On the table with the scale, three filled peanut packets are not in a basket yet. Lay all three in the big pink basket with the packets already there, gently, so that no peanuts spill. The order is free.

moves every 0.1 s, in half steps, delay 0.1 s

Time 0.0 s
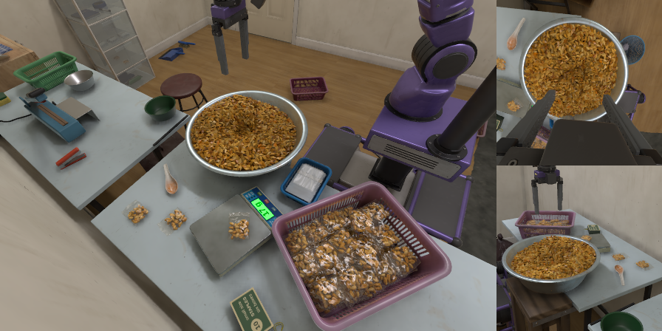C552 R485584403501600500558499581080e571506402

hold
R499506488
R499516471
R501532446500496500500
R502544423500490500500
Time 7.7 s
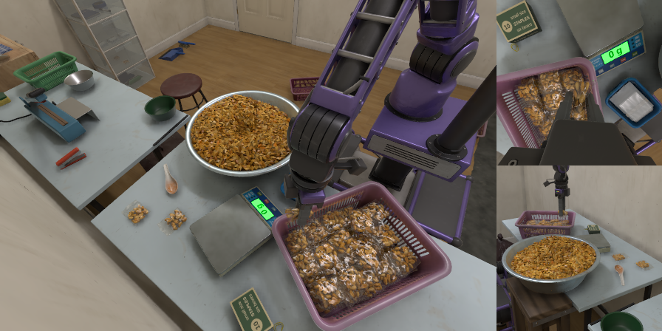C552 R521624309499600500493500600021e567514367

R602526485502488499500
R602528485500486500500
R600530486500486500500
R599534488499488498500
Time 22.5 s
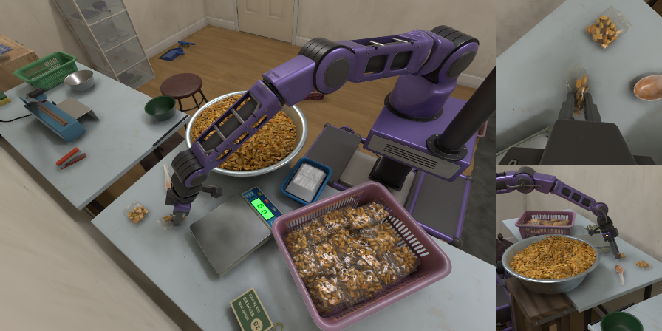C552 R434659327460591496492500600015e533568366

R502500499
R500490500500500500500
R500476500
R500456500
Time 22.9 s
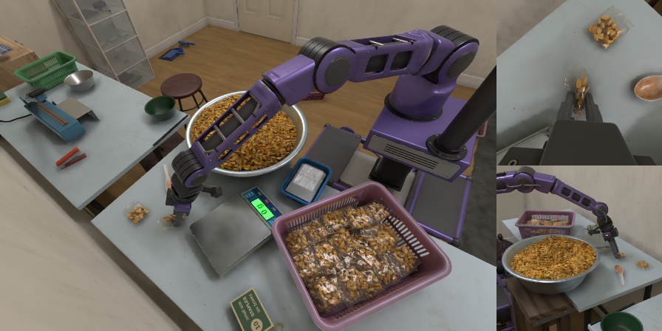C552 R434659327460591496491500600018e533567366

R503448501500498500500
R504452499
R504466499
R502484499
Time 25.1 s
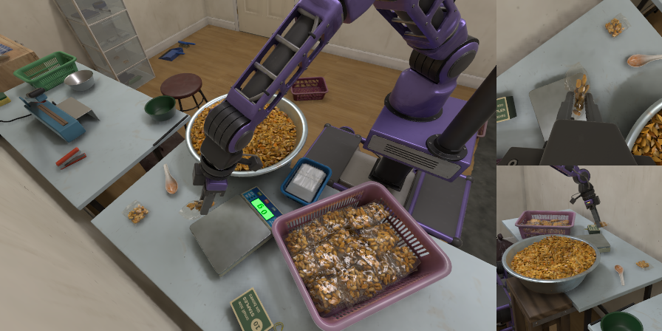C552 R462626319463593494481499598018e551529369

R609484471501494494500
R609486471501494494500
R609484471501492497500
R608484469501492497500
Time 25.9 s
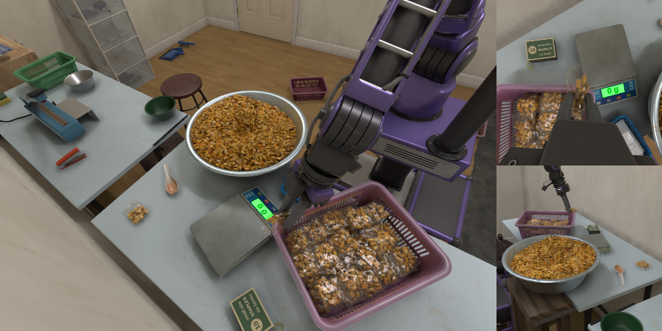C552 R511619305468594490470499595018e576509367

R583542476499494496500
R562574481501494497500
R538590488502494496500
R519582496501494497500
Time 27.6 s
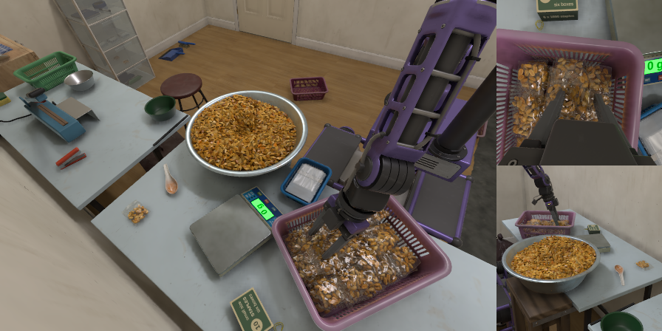C552 R529643299471595489463500593048e578514354

R497478499
R490456502
R473436507498502504500
R450428513497502509532
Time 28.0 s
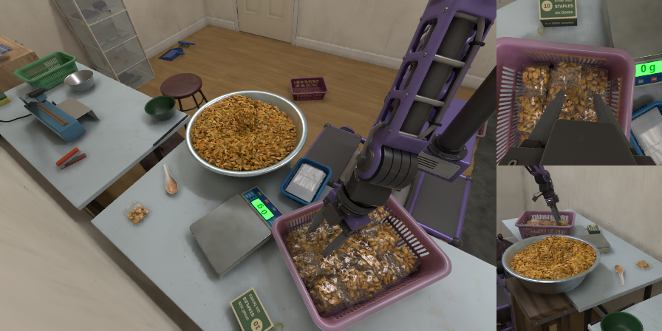C552 R527636300471595489464500593048e579512358

R428438519496502512500
R408458522495502513500
R398478525495502513500
R396494526496502512500
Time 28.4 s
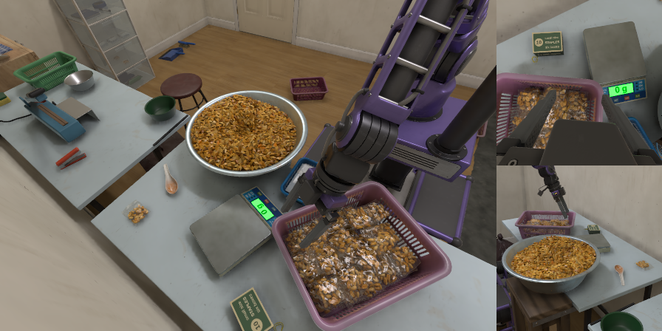C552 R514625303463592486465500594076e579508365

R395504527496502512500
R395510527495502513500
R395514527496502515500
R395516527496502515500
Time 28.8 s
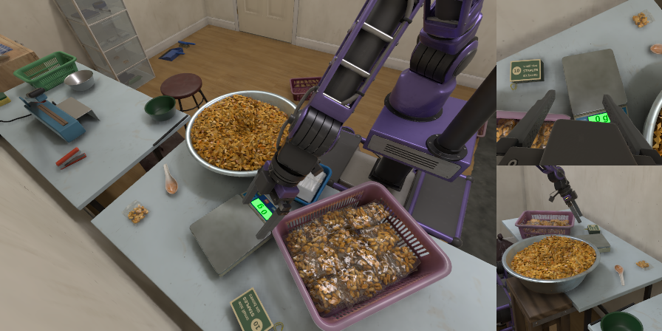C552 R491625309455588484466500594080e571513365

R396516526495502513500
R396516526495502513500
R396516526495502513500
R396514526495502513500
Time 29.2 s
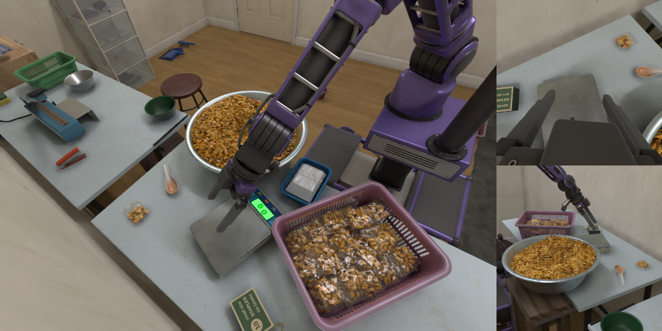C552 R469629316446583482468499595080e560521365

R395514527495502513500
R396516526496502515500
R396516526496502515500
R397518523495502513500
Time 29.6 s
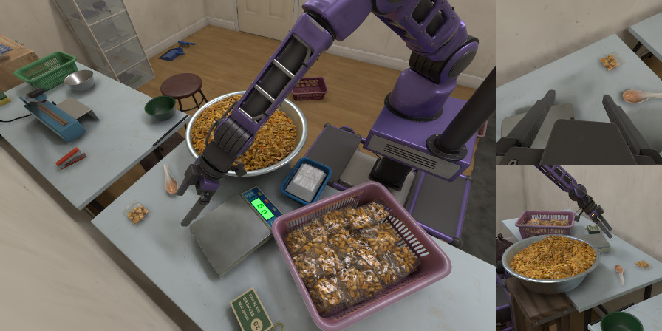C552 R443633323437576481470499595080e549531367

R396520526495502513500
R398524525495502513500
R400528521496502515500
R403536521496502515500
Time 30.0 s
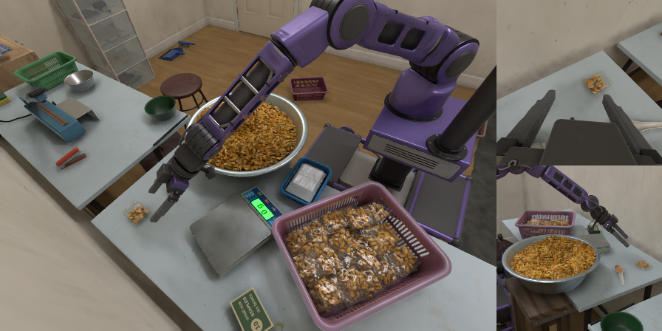C552 R421637329430569479471500596080e538547371

R412546517495500513500
R427552514495500511500
R454552508
R478540503
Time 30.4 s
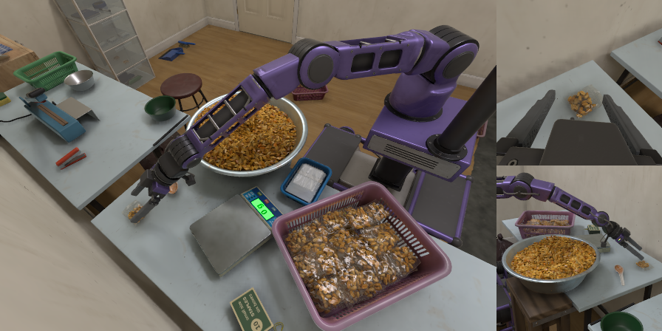C552 R404648333425563478472500596080e529572376

R491520501
R497506499
hold
hold
hold
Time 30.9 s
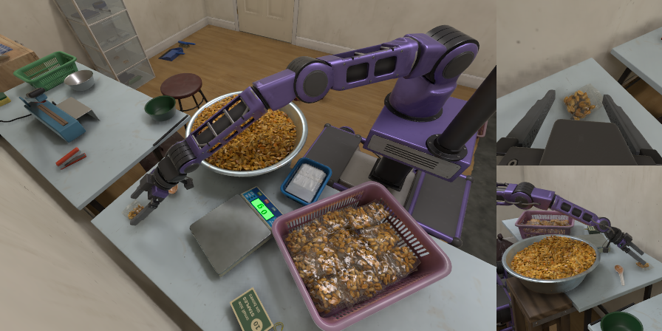C552 R403652334425562478472500596080e528582376

R498514501
R497528502
R498534504
R498526501
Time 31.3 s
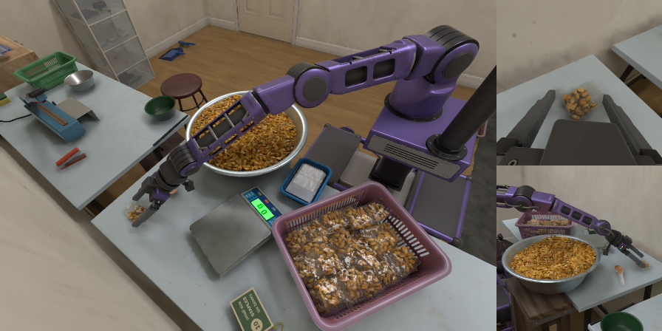C552 R402655334425562478472500596080e528585376

R498516501
R500508500
hold
hold
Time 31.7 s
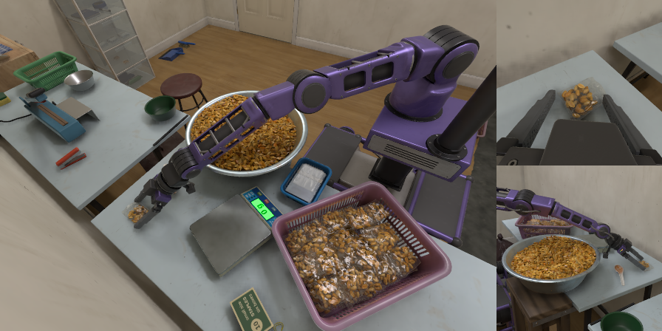C552 R402658334425562478472500596080e529590376

hold
R500504500500500500476
R500506500500500500460
R502506499500500500460
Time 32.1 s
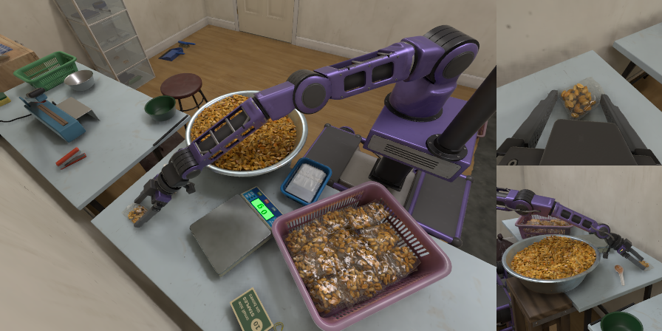C552 R402658334424562478472500596065e529590376

R502506499500500500490
R502504499499500498490
R502504499499500498490
R500504500500500500490
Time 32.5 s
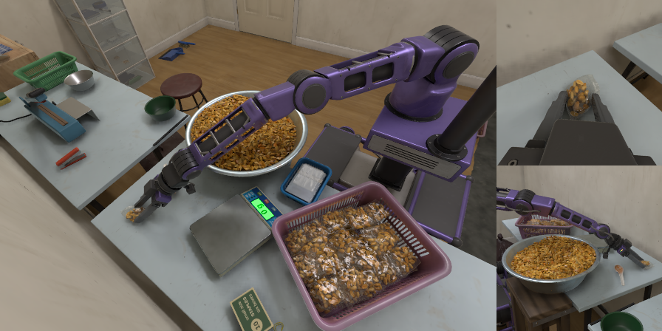C552 R402658334424562478472500596035e529590375

R502504499500500500490
R502504499499500498490
R501504497499500498490
hold
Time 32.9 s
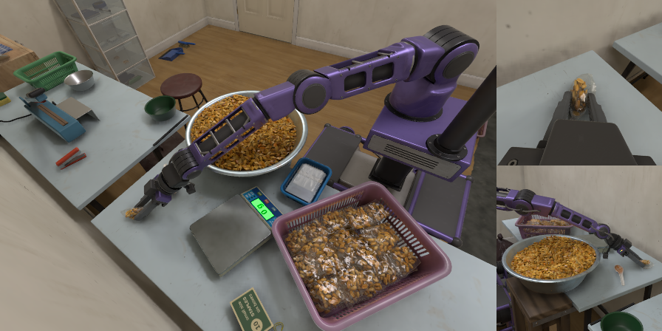C552 R402658334424562478472500596020e529590376

hold
R502504499
hold
hold
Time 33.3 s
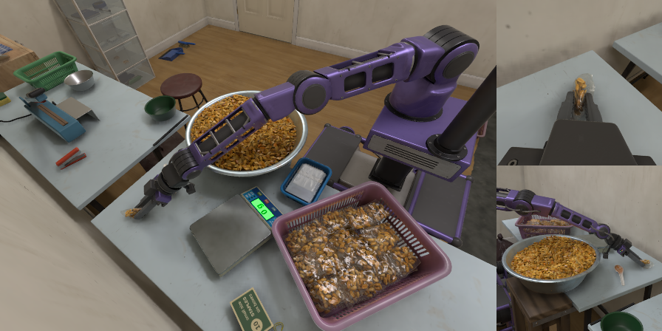C552 R402658334424562478473500596017e529590375

R502502499
R506492498
R514480493
R532466487
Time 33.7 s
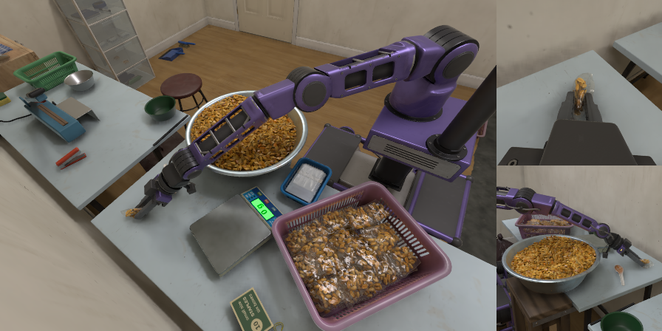C552 R403657334424562478472500596017e529588376

R550460485
R561460487
R563468485
R552476488501502497500
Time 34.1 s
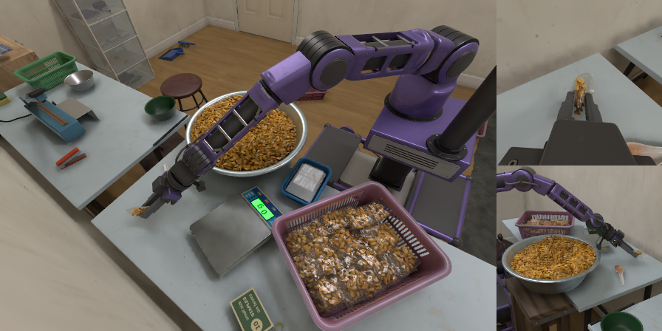C552 R412650330424561478472500596017e533566368

R538484491
R518492495
R506498498500500500500
hold
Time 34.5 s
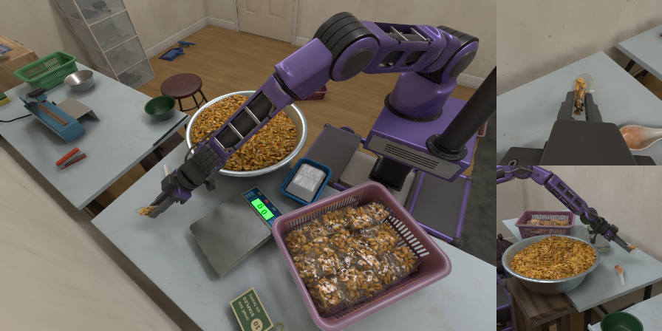C552 R420646328425562478473500596017e539556360

hold
hold
hold
hold
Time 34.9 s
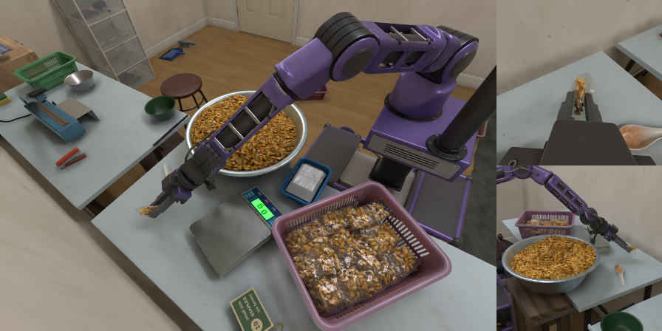C552 R420646328424562478473500596017e539556360

hold
Re498500504
Re496500505
R498498501501500502500e497498507
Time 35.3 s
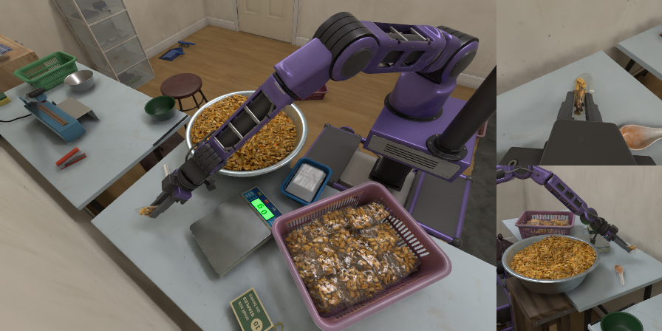C552 R420646328425562478472500596017e539556360

R498498501e497498507
Re497500507
R499500503500502500500e497500507
R499500503e496500505
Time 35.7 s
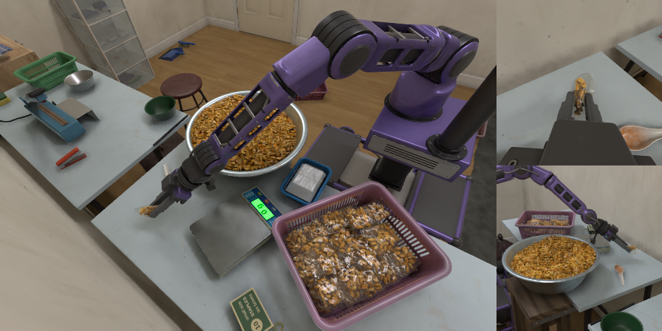C552 R420646327425562478472500596017e538556361

Re497498507
R498500501
Re497500507
R501500502503500501500e496498508
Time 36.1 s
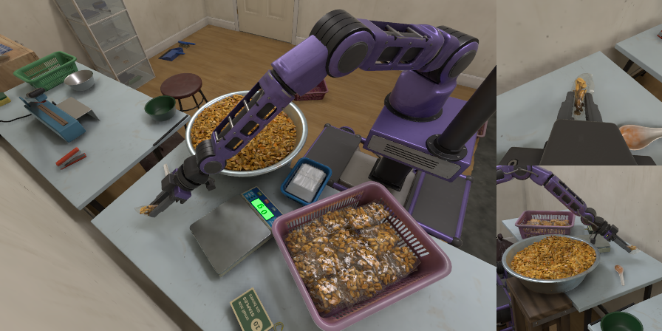C552 R420646328425562478472501596017e538556363

Re497498509
R499502503
Re496500512
R512496496500502500500e499488513
